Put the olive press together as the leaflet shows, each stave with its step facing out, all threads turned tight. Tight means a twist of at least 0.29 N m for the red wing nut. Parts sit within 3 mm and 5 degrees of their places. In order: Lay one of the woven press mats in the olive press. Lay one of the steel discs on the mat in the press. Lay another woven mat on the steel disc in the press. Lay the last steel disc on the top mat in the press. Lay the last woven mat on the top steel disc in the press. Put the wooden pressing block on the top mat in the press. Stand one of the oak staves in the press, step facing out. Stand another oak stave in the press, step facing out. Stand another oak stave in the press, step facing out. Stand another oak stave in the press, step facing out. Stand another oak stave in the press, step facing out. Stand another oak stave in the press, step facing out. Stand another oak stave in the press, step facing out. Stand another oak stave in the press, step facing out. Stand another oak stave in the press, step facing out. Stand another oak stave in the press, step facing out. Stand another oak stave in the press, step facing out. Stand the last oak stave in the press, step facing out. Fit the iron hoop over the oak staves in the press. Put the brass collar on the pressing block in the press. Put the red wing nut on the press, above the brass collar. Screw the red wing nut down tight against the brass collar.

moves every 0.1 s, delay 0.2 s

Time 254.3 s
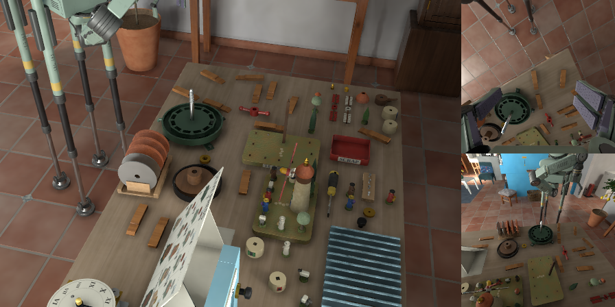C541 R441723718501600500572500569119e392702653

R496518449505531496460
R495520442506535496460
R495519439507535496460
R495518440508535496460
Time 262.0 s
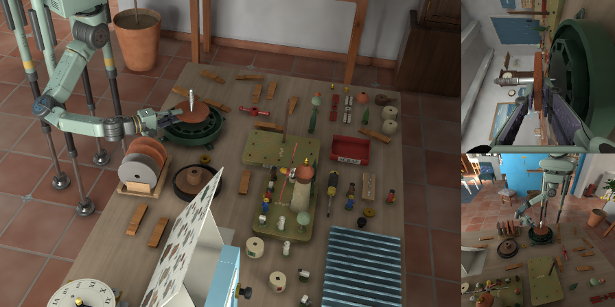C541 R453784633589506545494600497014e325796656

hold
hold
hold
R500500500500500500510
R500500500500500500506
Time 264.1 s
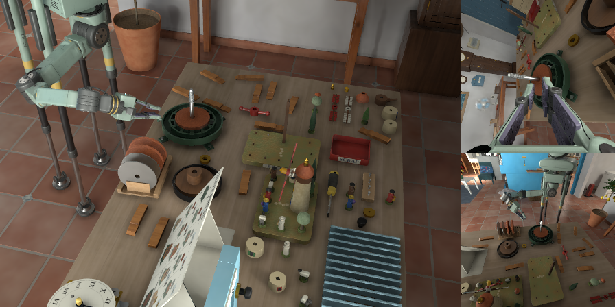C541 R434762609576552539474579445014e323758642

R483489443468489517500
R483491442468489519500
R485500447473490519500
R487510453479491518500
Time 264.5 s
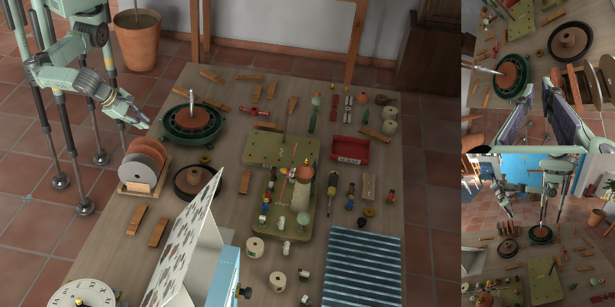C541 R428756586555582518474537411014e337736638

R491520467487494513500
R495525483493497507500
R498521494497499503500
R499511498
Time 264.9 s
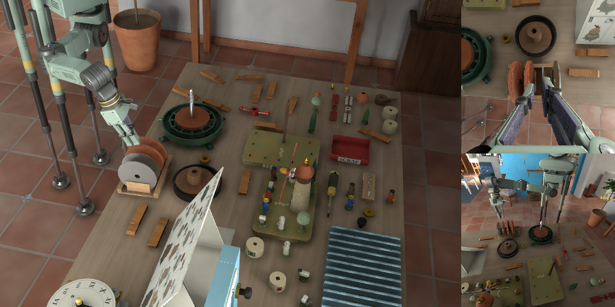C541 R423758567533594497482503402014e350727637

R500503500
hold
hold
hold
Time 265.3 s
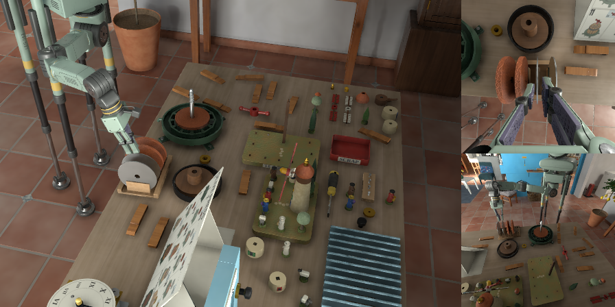C541 R422763565530595495483500401014e349729636

R501507500
R501514500
R500517501
R500517501
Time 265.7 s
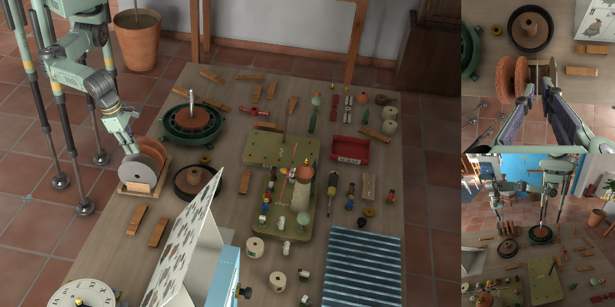C541 R422764565530595495483500401014e349730636

R501515501
R500513500500500500486
R500508500
R500503500
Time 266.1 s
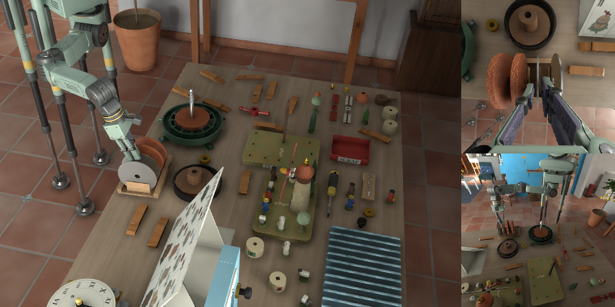C541 R423771566530595495483500401014e347734636

hold
R500498500
R500488500
R500475500
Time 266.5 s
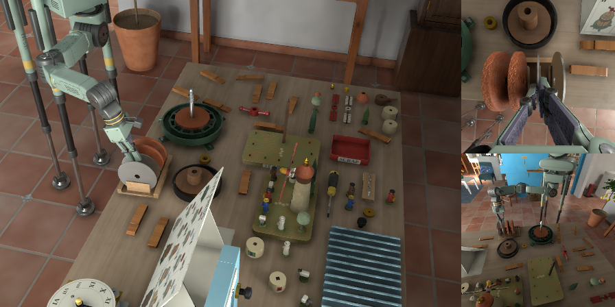C541 R423774566530595495483500401003e346735636

R500463500
R500458500
R500453500
R501449501500500499500
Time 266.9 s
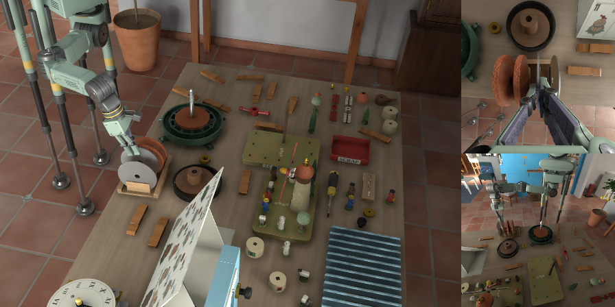C541 R422762565530595495483500401003e350728637

R503448507502501496500
R507453517505503492500
R513468533512506485500
R516485548520507479500
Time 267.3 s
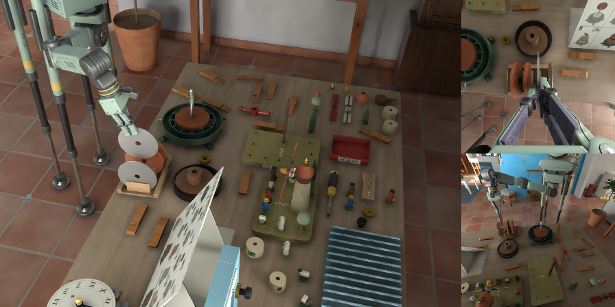C541 R423744567532594496483502402003e356720638

R519496556526507477500
R519501555529507479500e463538499
R524501555531507480500e468542501
R527500553532507481500
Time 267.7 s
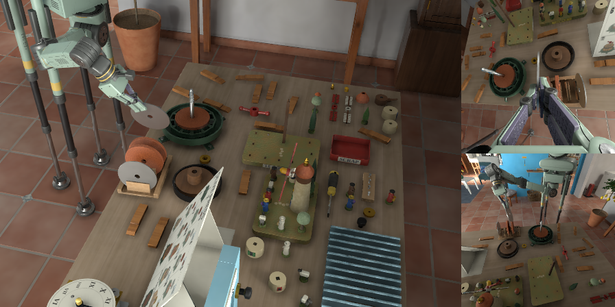C541 R430735585556581515477532408003e343725638

R529502550532507483500
R530506547533508484500
R528515546534508485500
R524524544534506487500
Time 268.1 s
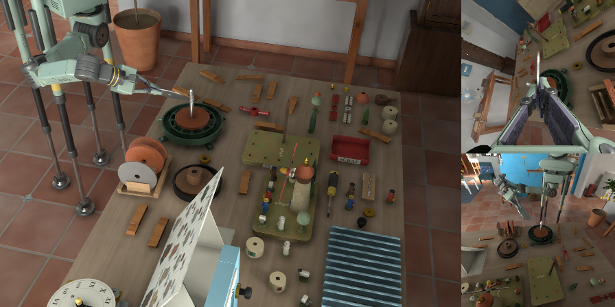C541 R442736611579547539483578440003e330750639

R519530539532505488500
R515533535530504490500
R509529524520502493500
R505522513510500496500
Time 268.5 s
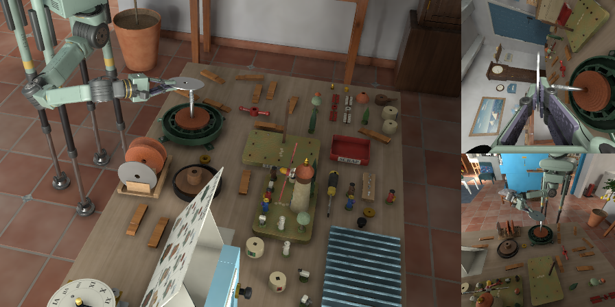C541 R451745627588515545494598480003e326771644

R502512505504500498500
R501505502
hold
hold
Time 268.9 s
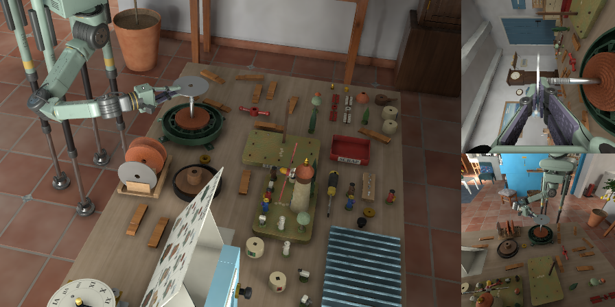C541 R453755633589500545500600500003e325785649

R500505501501500498500
R501511501501500497500
R501514501
R500516500
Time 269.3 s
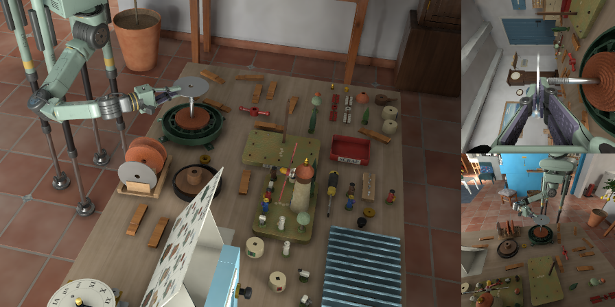C541 R453757634589499545501600500003e325788651

R500521500500500501500
R500526500499500503500
R500531500498500505500
R500534500497500505500
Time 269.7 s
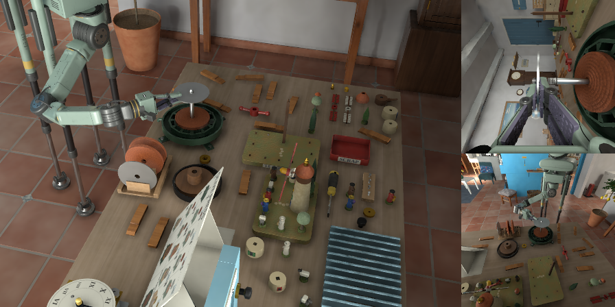C541 R454764634589499545501600500003e325791652

R500532501498500505500
R500527501499500504500
R500520500499500502500
R500514500
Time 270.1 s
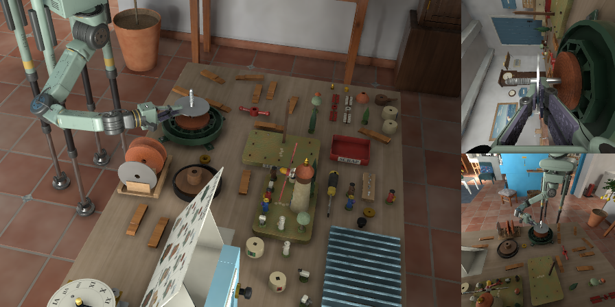C541 R454778634589508545493600497003e324793654

R500507500
hold
hold
hold
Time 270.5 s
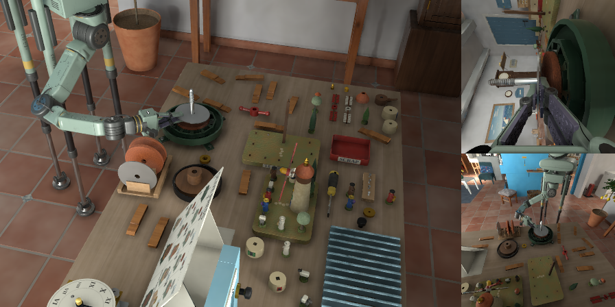C541 R454785634589510544491599495003e324795655

hold
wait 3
R499499500500500500510
R499499500500500500507
hold
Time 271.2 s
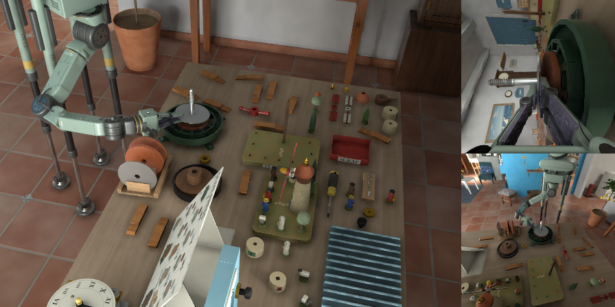C541 R454785634589510544491599495003e324795655

hold
R497499498
R490498495
R484497492
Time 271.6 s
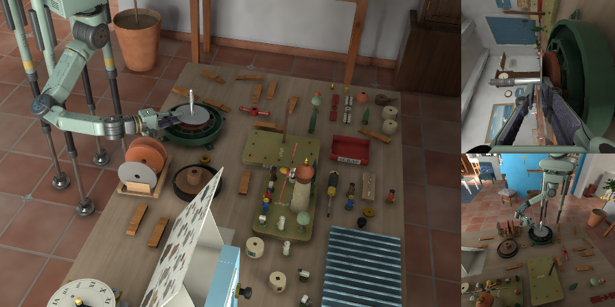C541 R453785634589510544491599495013e324794655

R482497491
R480492490499500500500
R479482488497499501500
R479476483491498505512
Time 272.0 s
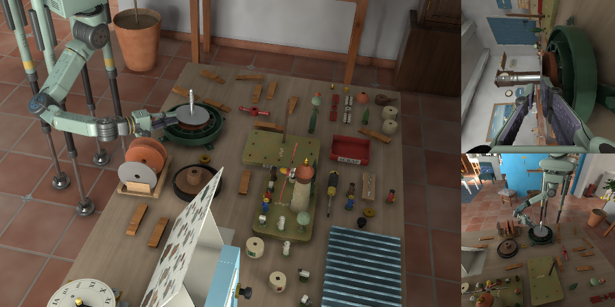C541 R447784630589510544491599495013e321794656

R480473474481496511500
R483474468473493514500
R486477464470490516500
R487483464470489516500
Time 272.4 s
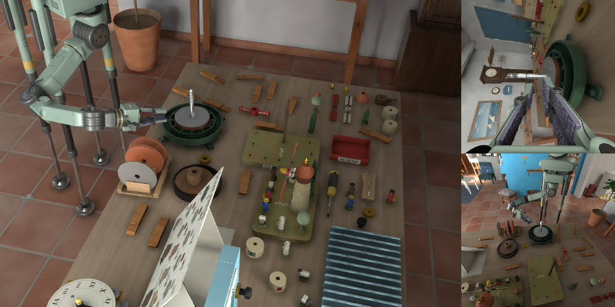C541 R438773621585529544481595474020e318782652

R487485463470488516500
R485486464471487517500
R483484464471487518500
R483484465471487518500
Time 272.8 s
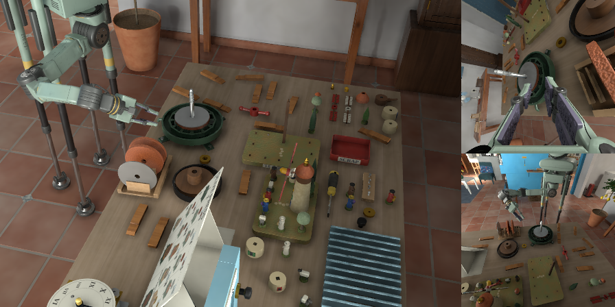C541 R431764603564569534471563428025e328749640

R486486468471487518500
R491492473472488517500
R497499478475490514500
R500509485481493510500
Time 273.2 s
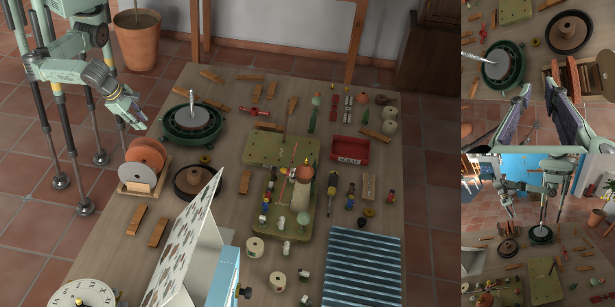C541 R426758590542590513475525407025e335734639

R500517492490496505500
R500517497496499502500
hold
R500502500
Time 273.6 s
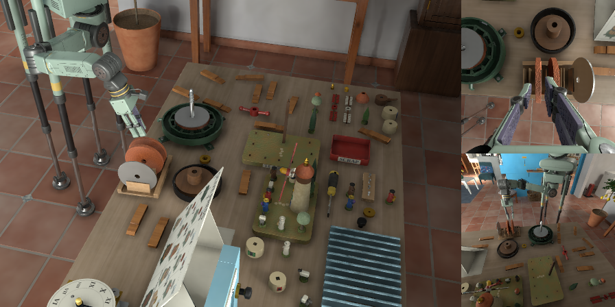C541 R426762585531595495482501402025e337728639

hold
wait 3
R500501500
hold
hold
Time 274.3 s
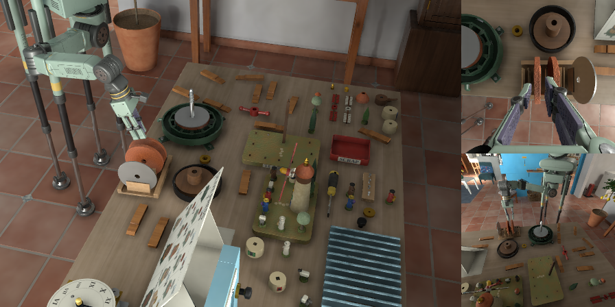C541 R426763585531595494482500402025e336729639

hold
R500510500500499500500
R501520501
R501523500
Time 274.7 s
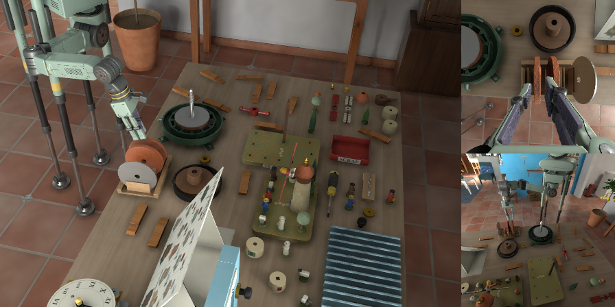C541 R426764585531595494482500402025e336729639

R500520500500500500481
R500512500
hold
hold
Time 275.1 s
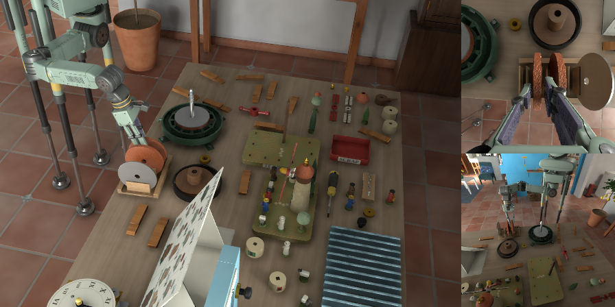C541 R426773585531595495483500401021e335734639

hold
hold
R500497500
R500486500
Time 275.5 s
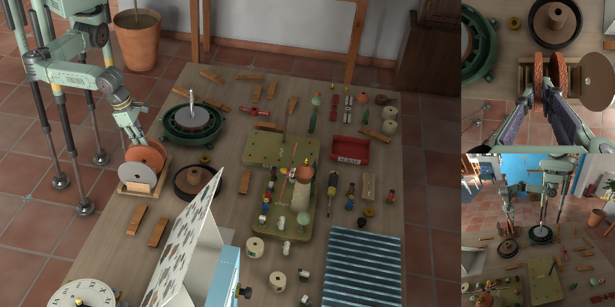C541 R426774585531595494483500401014e334734639

R500473500
R500463500
R500456500
R500450500
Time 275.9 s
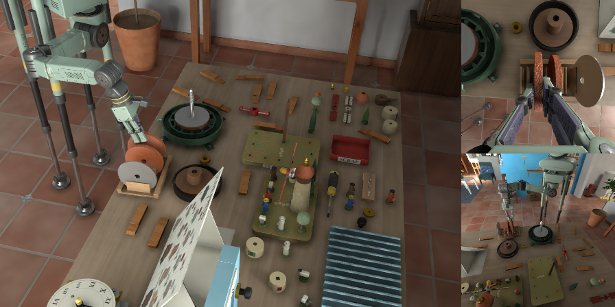C541 R426766585531595495483500401014e335731639

R501445502502500499500
R506451510508501494500
R512460520516502487500
R516479532524504482500
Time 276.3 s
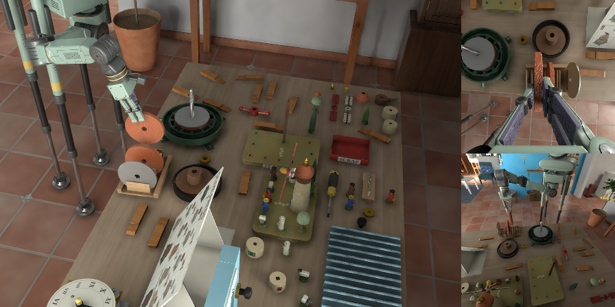C541 R426743586532595497483503402014e341721640

R517496541530506481500
R519504546533507481500
R522505548534509482500e475546499
R524502544534511483500
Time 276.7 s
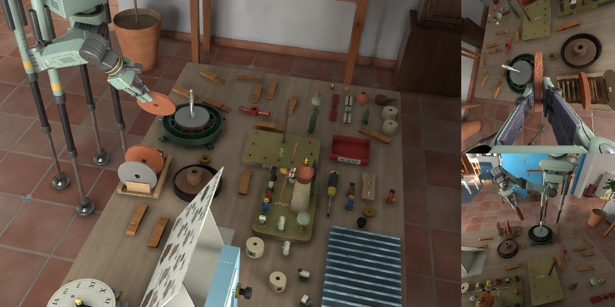C541 R433736601555579527481543412014e340726639

R525500538534512484500
R526507535535513484500
R525516533535512485500
R522525529534510486500
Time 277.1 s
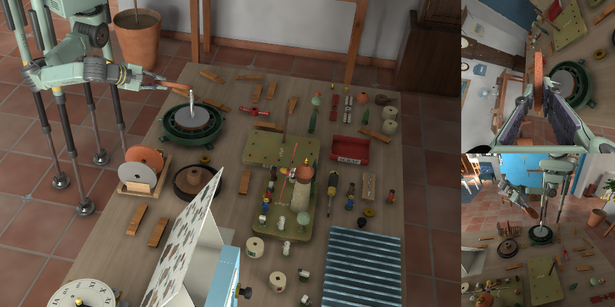C541 R443737619577544547485584447014e331745639

R520533527532509487500
R513532519522506491500
R506526512512503495500
R502514505
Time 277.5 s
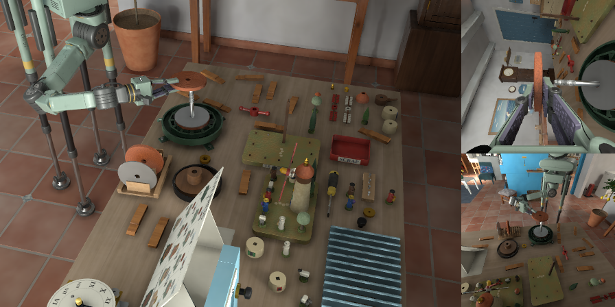C541 R452749631588505547498600493014e325774645

R501506502
R500501500500500500500
R500500500
R500500500
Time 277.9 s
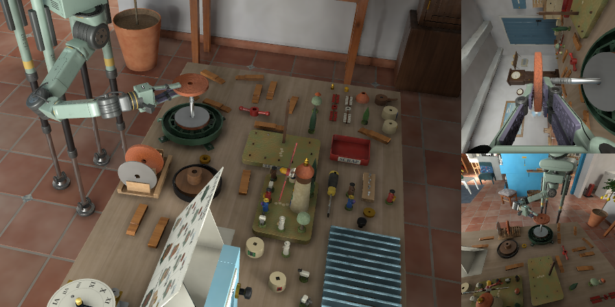C541 R453754633589500545500600500014e325784649

R501505501500500501500
R502510501
R501513500
R501514500
